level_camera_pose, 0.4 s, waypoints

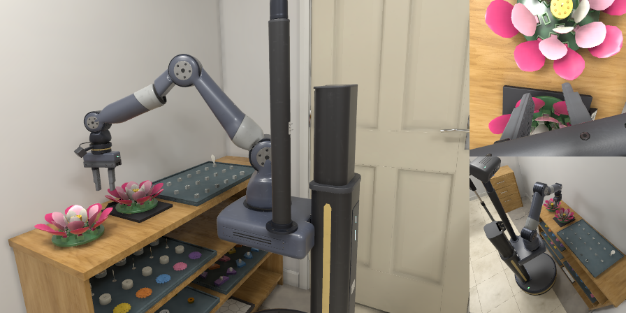R -457 333 1068, -2 100 -3, -99 -1 13, 40. Base. Camera 468, -1 22 97, 100 4 0
R386583517498600497401499513040 B500500500

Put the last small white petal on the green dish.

R398583544498600499414499552040
